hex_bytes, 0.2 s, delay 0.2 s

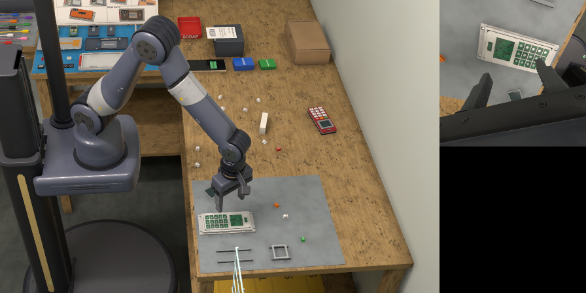R 86 1317 1134, 0 100 1, -79 0 -62, 70. Base. Camera 1410, 3 70 72, 100 -4 0

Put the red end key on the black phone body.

7886E28328007FF851824800800800
